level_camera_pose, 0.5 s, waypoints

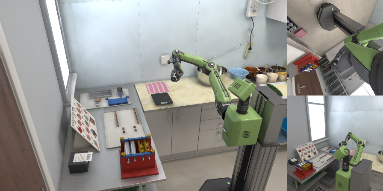R 198 754 1601, -54 21 -81, 69 66 -29, 7, tips 15 37 124, 16 74 125, 7 45 63, -10 43 56. Base. Camera 1973, -2 49 87, 100 3 0
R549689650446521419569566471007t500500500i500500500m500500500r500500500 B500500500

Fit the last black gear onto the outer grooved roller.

R550688650446521419569567471000t503520492i501482496 B500500659
